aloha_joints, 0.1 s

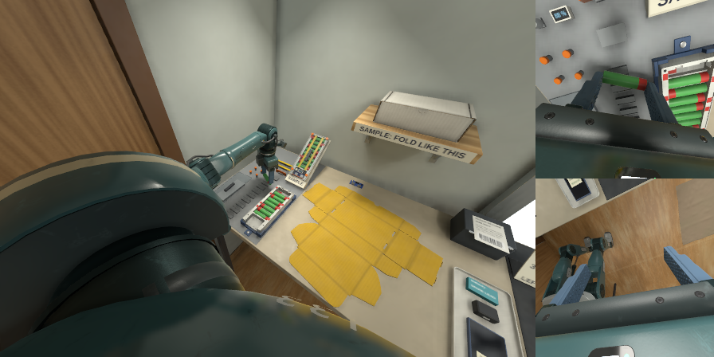R joints 30 107 -6 123 -64 102 -150, 284 -394 366, 0 0 -100, 0 -100 0, 110. L joints 41 47 -24 59 -129 93 -26, 501 507 59, 0 0 -100, -31 -95 0, 63. Torso joints 444. Base. Head 47 41. Camera 87 62 577, 51 55 -66, 73 -68 0
[0.708, 0.823, -0.422, 1.036, -2.255, 1.618, -0.452, 0.58, 0.525, 1.870, -0.110, 2.145, -1.109, 1.776, -2.615, 1.00, 0.444, 0.000, 0.000, 0.000, 0.819, 0.720]

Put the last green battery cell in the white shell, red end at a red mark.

[0.719, 0.850, -0.482, 1.097, -2.200, 1.628, -0.806, 0.50, 0.524, 1.870, -0.108, 2.144, -1.108, 1.777, -2.615, 1.00, 0.443, 0.000, 0.000, 0.000, 0.818, 0.720]
